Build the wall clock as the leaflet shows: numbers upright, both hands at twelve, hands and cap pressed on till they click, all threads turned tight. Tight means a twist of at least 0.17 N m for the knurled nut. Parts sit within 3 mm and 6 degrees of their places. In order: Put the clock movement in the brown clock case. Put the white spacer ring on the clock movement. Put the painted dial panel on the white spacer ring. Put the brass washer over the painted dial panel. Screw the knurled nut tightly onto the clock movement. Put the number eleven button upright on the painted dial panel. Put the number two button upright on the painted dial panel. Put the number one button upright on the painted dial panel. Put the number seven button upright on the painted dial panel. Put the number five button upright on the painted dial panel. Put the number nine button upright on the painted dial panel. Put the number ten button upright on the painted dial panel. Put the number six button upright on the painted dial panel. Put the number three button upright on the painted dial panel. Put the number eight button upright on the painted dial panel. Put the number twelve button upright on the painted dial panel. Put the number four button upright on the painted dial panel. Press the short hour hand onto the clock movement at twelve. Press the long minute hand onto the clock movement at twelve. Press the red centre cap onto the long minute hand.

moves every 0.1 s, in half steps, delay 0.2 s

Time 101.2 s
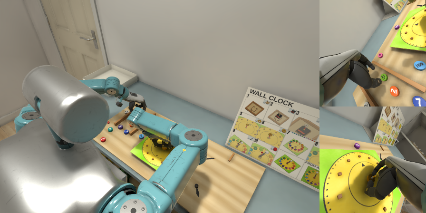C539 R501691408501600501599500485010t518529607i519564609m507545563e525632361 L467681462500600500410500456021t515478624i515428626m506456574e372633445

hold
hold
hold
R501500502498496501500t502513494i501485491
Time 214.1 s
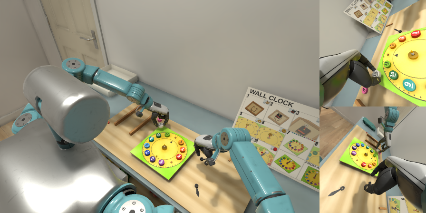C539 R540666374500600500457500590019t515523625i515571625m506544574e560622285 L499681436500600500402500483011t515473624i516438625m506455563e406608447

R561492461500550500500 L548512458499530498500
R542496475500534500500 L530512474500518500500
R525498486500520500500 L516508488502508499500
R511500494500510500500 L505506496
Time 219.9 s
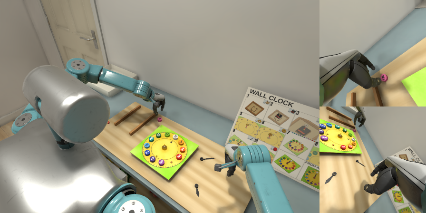C539 R558664363500600500508500600019t515523625i515571625m506544574e554620266 L494681464500600499443499418018t515476624i515430626m506457574e411608446

Rt500495501i500507502
Rt500483502i500519502
Rt500473500i500525500
Rt500471497i500525497
Ri500517497
Rt500489498
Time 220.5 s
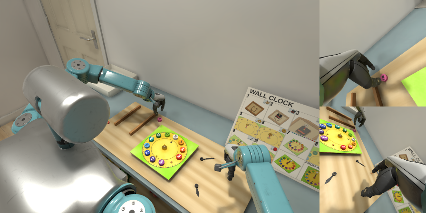C539 R558664363500600500508500600050t515503626i515593627m506544574e554620266 L494681464500600499443499418018t515476624i515430626m506457574e411608446

hold
hold
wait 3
Rt500509501i500495501 L500514500t500502500i500498499
Rt500514501i500489501 L501528502502500499500
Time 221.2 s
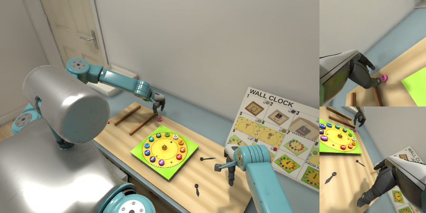C539 R558664363500600500509500600071t515488623i515604624m506544574e554620266 L494681464500600499443499418018t515476624i515430626m506457574e411608446

Rt500515499i500488500 L500542500
Rt500512494 L500546500
Rt500512487i500492490 L500542500501498502500
Rt501511485i501489483 L500532500
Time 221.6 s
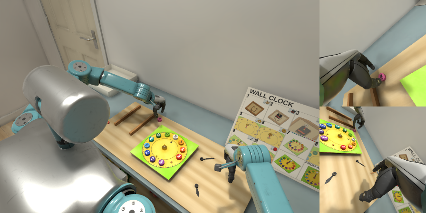C539 R558664363500600500509500600052t515501624i515592626m506544574e554620266 L494686465501600500443500418020t515478624i516428625m506457574e411611446

Rt501510488i501490484 L500522500500500500500
Ri501491491 L500512500
Ri501497498 L500506500
Rt500504499i500496499
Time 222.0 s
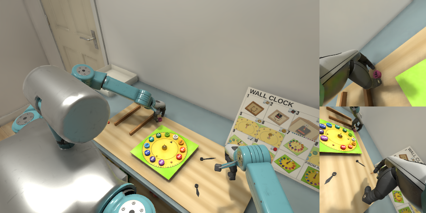C539 R558664362500600500509500600030t516515609i516578610m506544574e554620266 L494694465500600500444500417021t515478624i515428625m506457574e413616446

Rt500502500i500499499
Rt500503500i500496499m500500498
Rt500501500i500500501m499500500 Lt500498500i500501500
Ri500497500m500500499 Lt500492500i500506500
Ri500500501m500500501 Lt500490500i500510500
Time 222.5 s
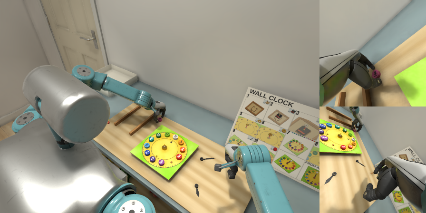C539 R558664363500600500509500600022t516521606i517572607m506544573e554620266 L494694465500600500444500417021t515478624i515428625m506457574e413616446

Lt500498500i500502500
Ri500501500
Lt500497499i500503499m500500499
Lt501491498i501509498m500500497
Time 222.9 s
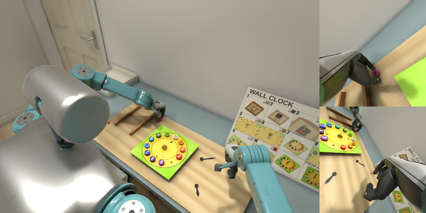C539 R558664363500600500509500600021t516521606i517572608m506544574e554620266 L494694465500600500444500417012t515472624i515433625m506457574e413616446

Lt501488497i501513497
Lm500500497
Lm500500497
L500498500t501489497m500500497
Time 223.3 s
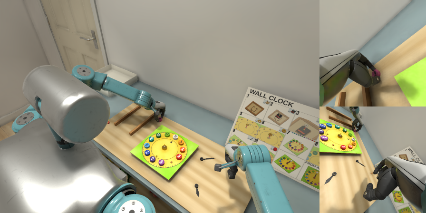C539 R558664363500600500509500600021t516521606i517572608m506544574e554620266 L494694465500600500444500417010t516471624i515435625m507457571e413616446

L500488500m500500497e502484499
L500476497m500500497
L503466480500498500500
L507458460t500489497m500500497
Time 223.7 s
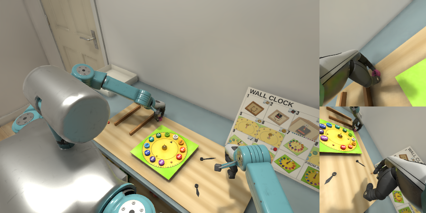C539 R558664363500600500508500600021t516521606i517572608m506544574e554620266 L494693465500600500444500417010t516471624i515435625m507457568e413615446

L514456426500496500500
L519458400500492500500
L520462386500492500500m500499498e550470476
L521468380498492501500e558470470
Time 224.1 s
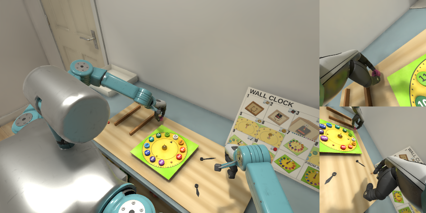C539 R558664363500600500509500600021t516521606i517572608m506544574e554620266 L496684453501600500446500416010t515471624i515435625m507457565e414610445

L521474380498492501500e564480465
L521478380498492501500e568484460
L521482377500492500500e575486450
L521488377500492500500
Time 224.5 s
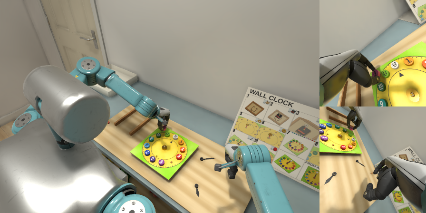C539 R558664363500600500509500600021t516521606i517572608m506544574e554620266 L501678428501600500451500413010t515471624i515435625m507456563e426604439

L521498377498492501500
L521510383498492501500e574538443
L518524403500494500500e560568456
L513534429500496500500e543576467
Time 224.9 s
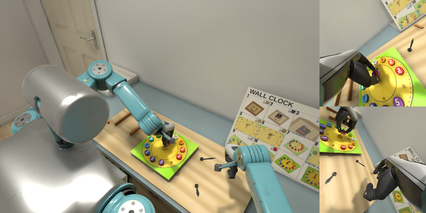C539 R558664362500600500508500600021t516521606i517572608m506544574e554620266 L505676402500600500457500410010t515471624i515435625m507456563e442603428

L507532460e523558480
L504526482e510540490
L502516496
L500508500
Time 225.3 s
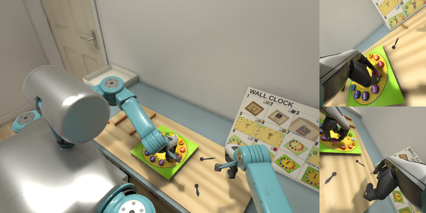C539 R558664362500600501509500600021t516521606i517572608m506544574e554620266 L508682388500600500459500409010t515471624i515435625m507456563e451617420

L498502501499500498500
hold
L500500500
hold
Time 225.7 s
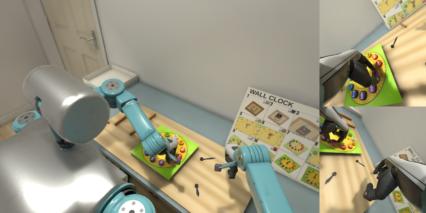C539 R558664362500600500509500600021t516521606i517572608m506544574e554620266 L508683388501600499459500409010t515471624i515435625m507456563e452619420

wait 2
L500502500501502502500
L502506499501504502500e500510500
L502508499501504502500e500518500
L500510500e498520501
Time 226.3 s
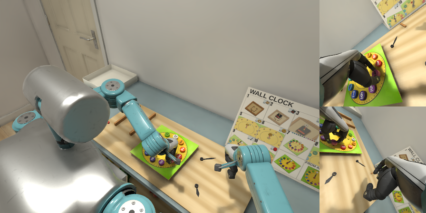C539 R558664363500600500509500600021t516521606i517572608m506544574e554620266 L508684388500600500458500409010t515471624i515435625m507456563e452619420

L500510500e498520501
L500512500e498520501
L500512500e498520501
L500510500e498516501
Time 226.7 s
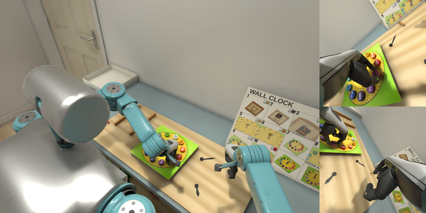C539 R558664362500600500509500600021t516521606i517572608m506544574e554620266 L508686388500600500457500410010t515471624i515435625m507456563e451623420

L500506500
hold
hold
Rt501504500i501495500 Lt500494499i501507499
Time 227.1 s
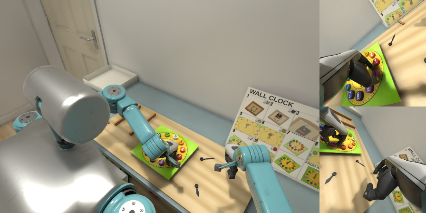C539 R558664362500600500509500600021t516521606i517572608m506544574e554620266 L508688388500600500457500410010t515471624i515435625m507456563e451626420

Rt501505500 Lt500499500i500501500e498510501
Lt500501500i500499500
Rt500500501i500499500 Lt500501500i500498500
Rt500500499i500498499m500500499 Lt500502500i500498500
Rt500501500i500499500m500500501
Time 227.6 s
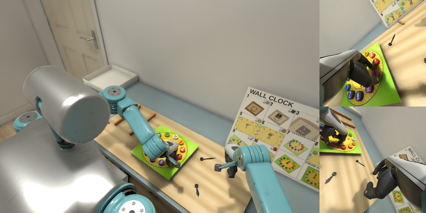C539 R558664363500600500509500600015t517526606i518568608m506544574e554620266 L508688388500600500457500410012t515472624i515434625m507456563e451628420

Rt500501499i500498499m500499500
Rt500500501i500501500m500500501 Li500499500
Rt500501500i500501500
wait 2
Le496514501
hold
Rt500499500 Lt500502500m500501505e496518501
